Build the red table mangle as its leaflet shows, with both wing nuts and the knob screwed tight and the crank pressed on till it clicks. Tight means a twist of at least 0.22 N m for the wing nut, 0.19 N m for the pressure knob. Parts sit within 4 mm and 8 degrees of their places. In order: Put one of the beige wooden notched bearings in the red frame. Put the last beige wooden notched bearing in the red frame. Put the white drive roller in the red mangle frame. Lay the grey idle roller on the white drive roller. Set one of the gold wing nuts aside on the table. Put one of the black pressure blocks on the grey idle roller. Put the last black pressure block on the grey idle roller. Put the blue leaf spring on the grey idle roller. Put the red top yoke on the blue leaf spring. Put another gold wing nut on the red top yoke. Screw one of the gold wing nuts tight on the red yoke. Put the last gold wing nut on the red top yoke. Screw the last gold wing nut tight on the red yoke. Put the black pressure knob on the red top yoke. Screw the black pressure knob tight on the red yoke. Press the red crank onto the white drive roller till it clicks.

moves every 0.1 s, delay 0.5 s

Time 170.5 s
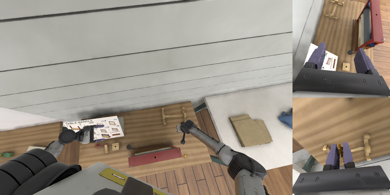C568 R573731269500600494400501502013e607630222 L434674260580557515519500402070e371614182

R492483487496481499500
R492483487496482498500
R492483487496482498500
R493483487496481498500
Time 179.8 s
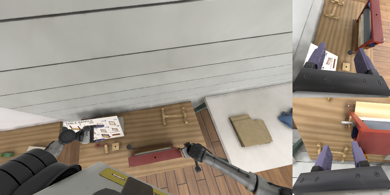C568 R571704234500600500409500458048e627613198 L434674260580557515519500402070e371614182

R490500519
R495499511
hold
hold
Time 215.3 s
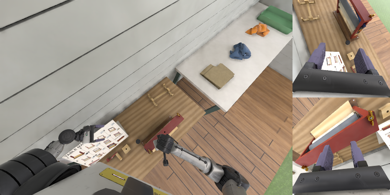C568 R524688246500600500405500469044e597643208 L433674260580558515519500402070e371614183

L501512479499507505500
L501519468499511508500
L502523463500514509500
L502526462500515510500
L502527465500515511500
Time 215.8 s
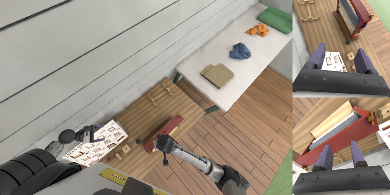C568 R524688246500600500405500469044e597643208 L434674260580558515519500402070e371614182

L503527471501515511500
L504527475501516510500
L505528479502516510500
L506528483502515511500
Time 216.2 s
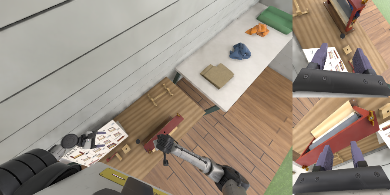C568 R524688247500600500405500469044e597643208 L434681248576565504504501400062e370611181

L509528487503515511500
L510528491504516510500
L512528496505516510500
L514528499505515510500
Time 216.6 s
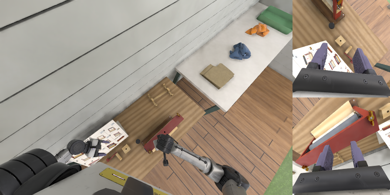C568 R524688246500600500405500469044e597643208 L436692235564576489482501402062e370612182

L518528502505515509500
L521528504506515509500
L524527507506516508500
L527527509507516508500
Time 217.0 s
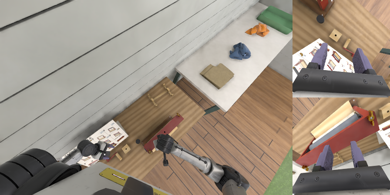C568 R524688246500600500405500469044e596643208 L439705229548585479460500408062e374620185

L530527513508515508500
L534526514508515507500
L538525516508515507500
L540524518508515506500
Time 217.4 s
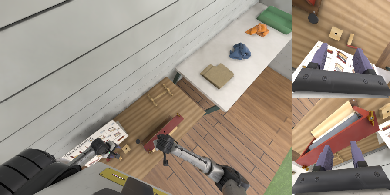C568 R524688246500600500405500469044e597643208 L446717230531592478441500419062e383632190

L542523518508514505500
L541520517508513504500
L533515513506510503500
L523510509504507502500
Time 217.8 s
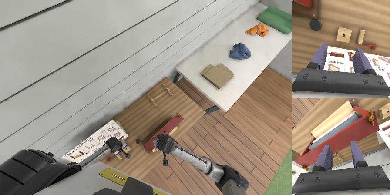C568 R524688246500600500405500469044e596643208 L459728234516597482424500435062e397644197

L511505505
hold
hold
hold
